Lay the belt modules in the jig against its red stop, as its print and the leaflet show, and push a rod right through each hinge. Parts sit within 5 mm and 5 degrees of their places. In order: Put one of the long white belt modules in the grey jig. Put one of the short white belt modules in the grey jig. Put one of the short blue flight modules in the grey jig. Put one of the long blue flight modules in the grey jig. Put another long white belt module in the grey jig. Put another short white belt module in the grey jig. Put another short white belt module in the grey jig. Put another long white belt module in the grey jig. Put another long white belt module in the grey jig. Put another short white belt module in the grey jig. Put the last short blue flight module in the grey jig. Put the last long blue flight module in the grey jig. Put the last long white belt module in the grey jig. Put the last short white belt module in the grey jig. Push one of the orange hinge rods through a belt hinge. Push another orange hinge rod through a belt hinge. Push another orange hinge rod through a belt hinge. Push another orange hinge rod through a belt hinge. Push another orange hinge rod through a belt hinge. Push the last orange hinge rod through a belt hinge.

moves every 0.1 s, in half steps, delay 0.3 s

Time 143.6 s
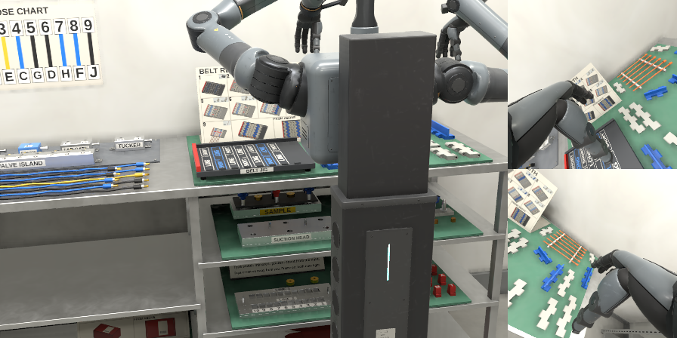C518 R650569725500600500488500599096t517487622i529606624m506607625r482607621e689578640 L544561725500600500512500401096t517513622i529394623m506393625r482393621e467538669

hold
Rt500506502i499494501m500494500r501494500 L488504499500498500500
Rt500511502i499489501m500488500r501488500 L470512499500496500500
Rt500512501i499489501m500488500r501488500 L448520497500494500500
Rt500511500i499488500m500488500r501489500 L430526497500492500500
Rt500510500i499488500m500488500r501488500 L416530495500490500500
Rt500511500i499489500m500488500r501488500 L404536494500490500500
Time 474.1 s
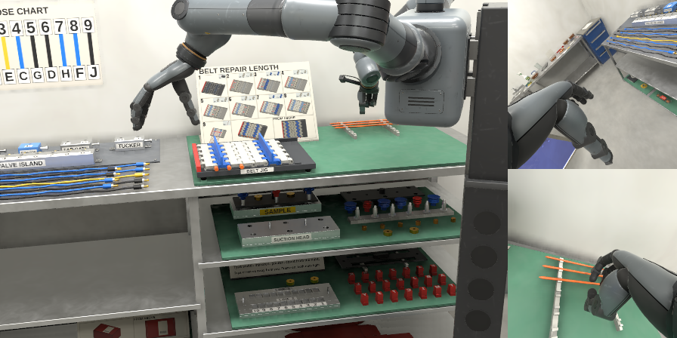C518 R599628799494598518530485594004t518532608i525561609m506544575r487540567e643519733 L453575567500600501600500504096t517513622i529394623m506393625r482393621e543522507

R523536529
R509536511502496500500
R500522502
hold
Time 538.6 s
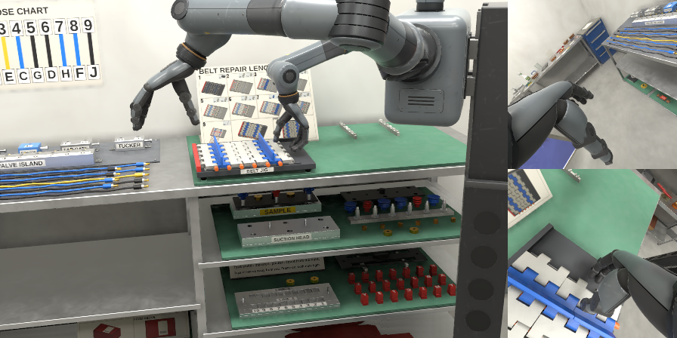C518 R522631712454589499588546515041t517518623i526576625m506576624r485576621e594548742 L453575567500600501600500504096t517513622i529394623m506393625r482393621e543521507

R496500500
hold
hold
R506488501
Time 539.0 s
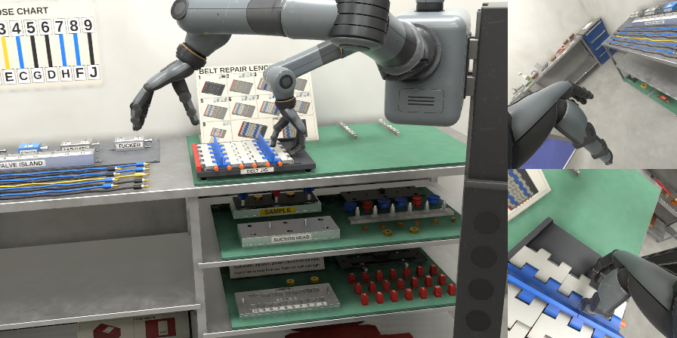C518 R519634712454589500588546513041t517518623i526576625m506576624r485576621e592551741 L453575567500600501600500504096t517513622i529394623m506393625r482393621e543521507

R510476501
R514458499
R517444492t500497500i500503500m500503500r500503500
R521436468t500491500i501508500m500509500r499508500
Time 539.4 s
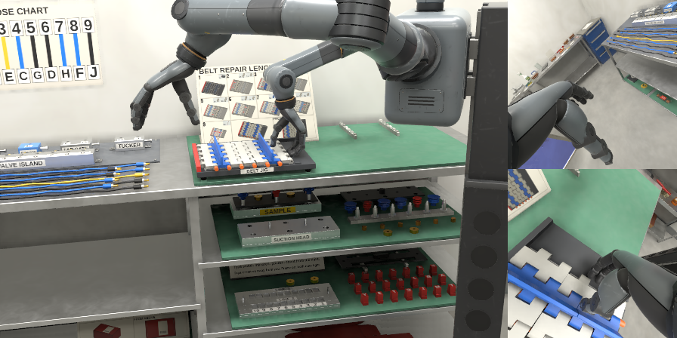C518 R520633712454589500588546513041t517518623i526576625m506576624r485576621e592550741 L453575567500600501600500504096t517513622i529394623m506393625r482393621e543521507

R528436439t500486500i501513500m500514500r499513500
R530440421500500498500t500484500i501516500m500516500r499515500
R531444413i501511500
R529450416
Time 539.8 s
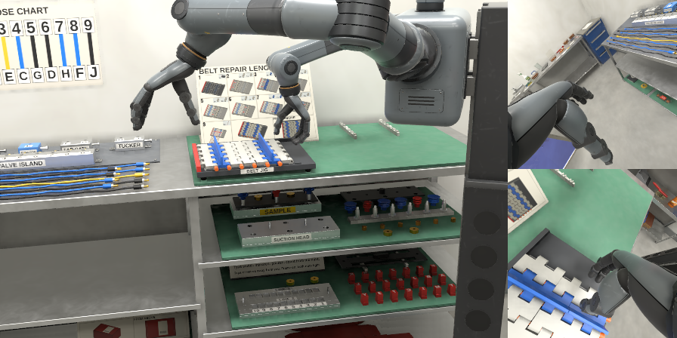C518 R523621709453588500588546513047t517515623i526579625m506579624r485579621e596545742 L453575567500600501600500504096t517513622i529394623m506393625r482393621e543521507

R528456424
R522464440t500499500
R517474455
R509486475
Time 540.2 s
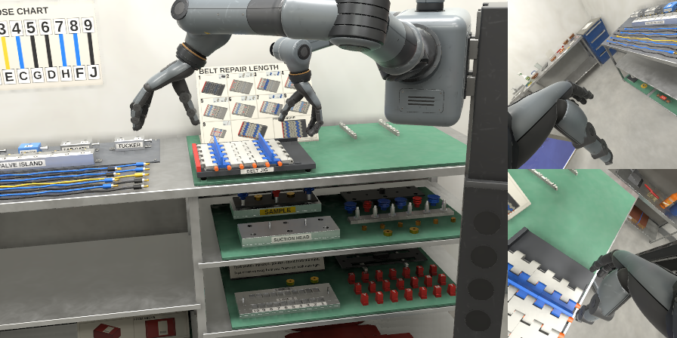C518 R529610693454589501588546513077t517500623i528594625m506594624r483594621e592542741 L453575567500600501600500504096t517513622i529394623m506393625r482393621e543521507

hold
hold
hold
hold
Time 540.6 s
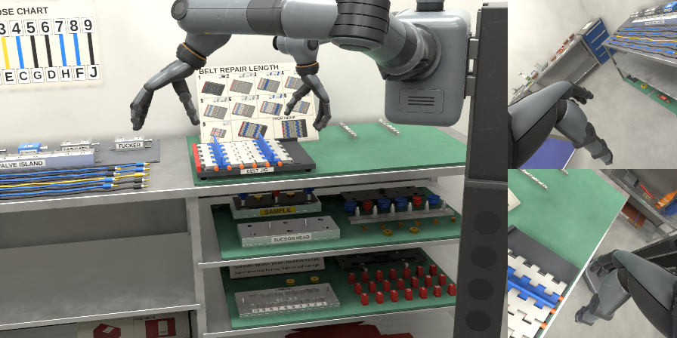C518 R534603681454589501588546513079t517499623i528594625m506595624r483594621e588542740 L453575567500600501600500504096t517513622i529394623m506393625r482393621e543521507

hold
hold
hold
hold
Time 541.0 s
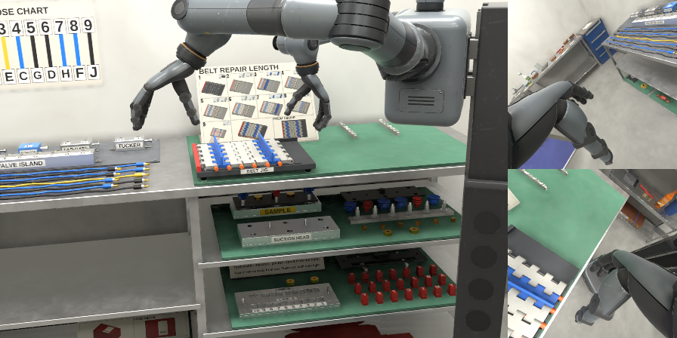C518 R534603681454589500588545513079t517499623i528594625m506595624r483594621e588542740 L453575567500600501600500504096t517513622i529394623m506393625r482393621e543521507

hold
hold
hold
hold
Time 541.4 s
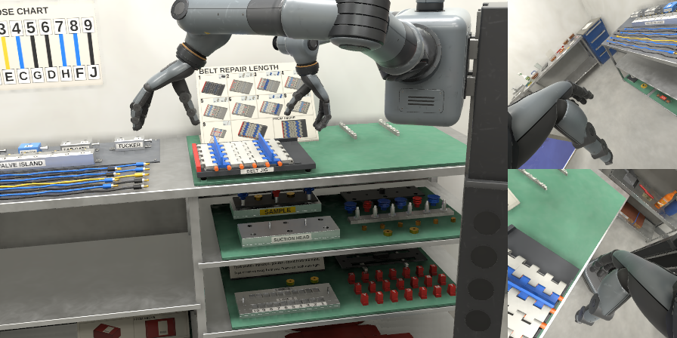C518 R534603681454589500588545513079t517499623i528594625m506595624r483594621e588542740 L453575567500600501600500504096t517513622i529394623m506393625r482393621e543521507

hold
hold
hold
hold
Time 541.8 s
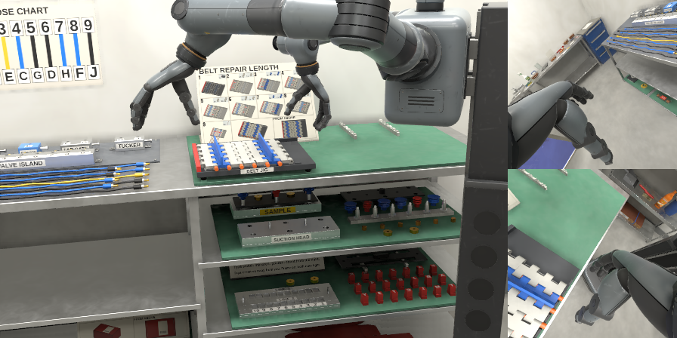C518 R534603681454589500588545513079t517499623i528594625m506595624r483594621e588542740 L453575567500600501600500504096t517513622i529394623m506393625r482393621e543521507

done
